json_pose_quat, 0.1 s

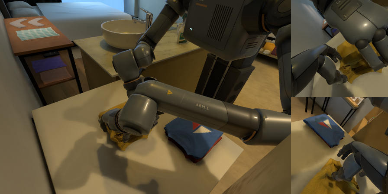R 423 94 847, 3 -7 -100, -33 94 -8, 56, tips 17 11 123, 27 83 124, 6 83 124, -16 84 121. L 534 117 846, 2 -5 -100, -26 96 -6, 56, tips 16 -11 123, 27 -83 125, 6 -83 124, -16 -83 121. Base. Camera 615 430 1274, -38 -67 -64, -89 45 6
{"right": {"position": [0.423, 0.094, 0.847], "rotation": [0.010, -0.166, 0.985, -0.037], "gripper": 0.056, "thumb": [0.017, 0.011, 0.123], "index": [0.027, 0.083, 0.124], "middle": [0.006, 0.083, 0.124], "ring": [-0.016, 0.084, 0.121]}, "left": {"position": [0.534, 0.117, 0.846], "rotation": [0.007, -0.134, 0.991, -0.027], "gripper": 0.056, "thumb": [0.016, -0.011, 0.123], "index": [0.027, -0.083, 0.125], "middle": [0.006, -0.083, 0.124], "ring": [-0.016, -0.083, 0.121]}, "base": [0.000, 0.000, 0.000]}

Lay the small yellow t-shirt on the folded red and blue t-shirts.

{"right": {"position": [0.424, 0.088, 0.843], "rotation": [0.011, -0.170, 0.984, -0.043], "thumb": [0.017, 0.010, 0.123], "index": [0.026, 0.083, 0.124], "ring": [-0.015, 0.084, 0.121]}, "left": {"position": [0.536, 0.111, 0.841], "rotation": [0.009, -0.129, 0.991, -0.033], "thumb": [0.016, -0.010, 0.123], "index": [0.026, -0.083, 0.125], "ring": [-0.015, -0.084, 0.121]}, "base": [0.000, 0.000, 0.001]}
